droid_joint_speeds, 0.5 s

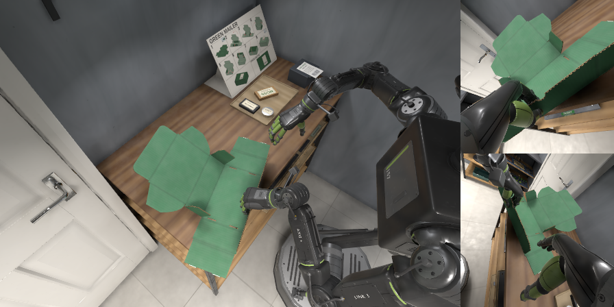R joints 36 68 -35 132 68 -70 19, 384 -218 1001, -2 0 -100, 81 58 -2, 96, tips 15 -12 123, 21 104 125, 4 106 125, -12 107 122, -28 105 102. L joints 24 11 -42 116 -1 -94 39, 451 46 905, 7 1 -100, -99 9 -7, 0, tips 15 -43 123, 20 -54 124, 4 -54 124, -13 -54 122, -28 -54 109. Torso joints 465. Base. Camera 416 437 1770, 17 -55 -82, -96 -29 0

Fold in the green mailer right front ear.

[0.00, 0.00, 0.00, 0.00, 0.00, 0.00, 0.00, 0.00, 0.000, 0.000, 0.000, 0.000, 0.000, 0.000, 0.000, -0.007, 0.000, 0.000, 0.000, 0.000, 0.000, 0.000, 0.000, 0.00, 0.00, 0.00, -0.01, 0.00, 0.01, 0.00, 1.00, 0.000, 0.000, 0.000, 0.000, 0.000, 0.000, 0.000, 0.000, 0.000, 0.000, 0.000, 0.000, 0.002, 0.004, -0.002, 0.000, 0.000, 0.000, 0.000]
